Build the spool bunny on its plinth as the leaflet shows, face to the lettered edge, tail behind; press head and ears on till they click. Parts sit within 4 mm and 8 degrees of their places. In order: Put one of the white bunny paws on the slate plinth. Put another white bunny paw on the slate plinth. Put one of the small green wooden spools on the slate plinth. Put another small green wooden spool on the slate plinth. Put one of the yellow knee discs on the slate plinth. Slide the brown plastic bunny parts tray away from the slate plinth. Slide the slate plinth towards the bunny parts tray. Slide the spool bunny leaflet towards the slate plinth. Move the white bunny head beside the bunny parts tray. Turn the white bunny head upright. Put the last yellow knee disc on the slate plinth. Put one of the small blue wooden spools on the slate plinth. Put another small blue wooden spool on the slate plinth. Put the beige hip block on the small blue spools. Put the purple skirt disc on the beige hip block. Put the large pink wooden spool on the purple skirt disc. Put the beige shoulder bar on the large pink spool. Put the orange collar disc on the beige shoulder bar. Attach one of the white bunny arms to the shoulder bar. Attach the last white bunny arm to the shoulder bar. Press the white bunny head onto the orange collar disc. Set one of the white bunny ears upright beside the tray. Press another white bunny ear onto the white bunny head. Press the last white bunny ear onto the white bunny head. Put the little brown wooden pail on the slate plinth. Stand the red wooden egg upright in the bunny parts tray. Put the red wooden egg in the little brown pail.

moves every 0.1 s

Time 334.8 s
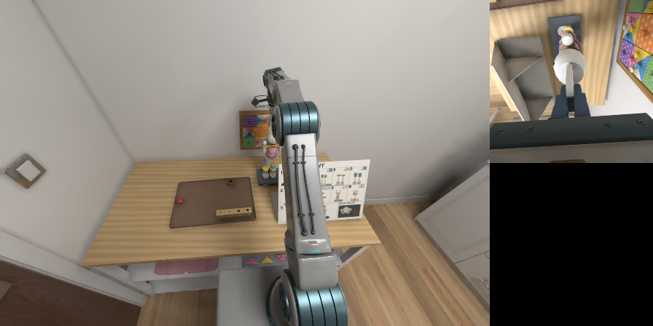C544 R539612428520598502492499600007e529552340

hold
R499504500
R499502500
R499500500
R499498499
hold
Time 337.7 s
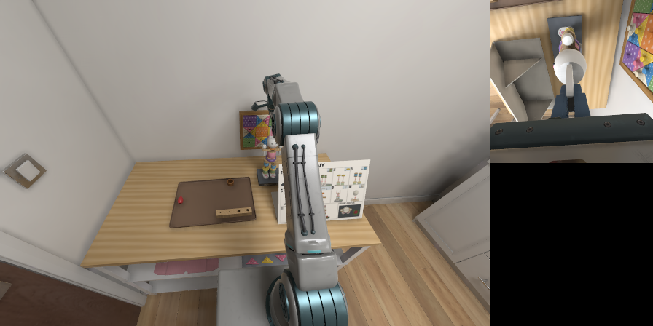C544 R539618427519598502492500600007e529553340

hold
hold
hold
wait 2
R500500500
R500501500
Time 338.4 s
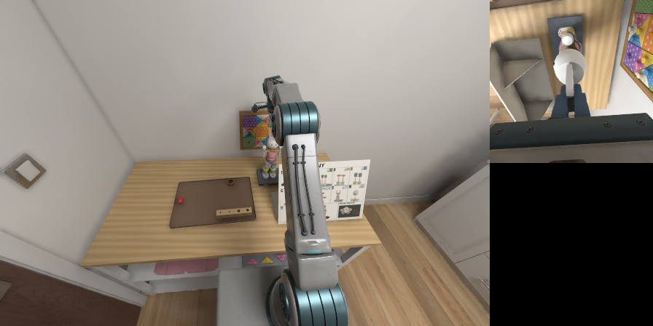C544 R539619427519598502492500600007e529553340

R500502500
R500502500
R500502500
R500502500
hold
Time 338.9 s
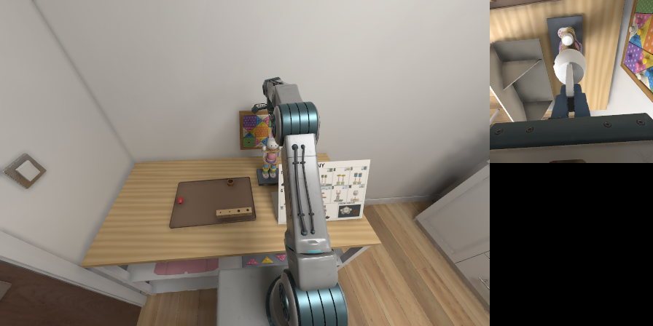C544 R539621428519598501492500600007e529553340

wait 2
R500501499
R500503499
R500504500
R500504500
R500503500
